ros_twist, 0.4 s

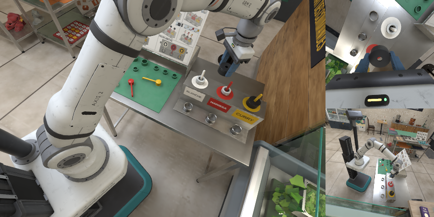R 649 -128 262, -1 0 -100, 53 85 0, 51. Base. Camera 124 -259 687, 41 32 -85, 72 -69 9

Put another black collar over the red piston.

twist: {linear: {x: 0.042, y: -0.088, z: -0.052}, angular: {x: -0.02, y: 0.00, z: 0.06}}
gripper: {position: 0.042}
cmd_vel: {linear: {x: 0.000, y: 0.000}, angular: {z: 0.000}}
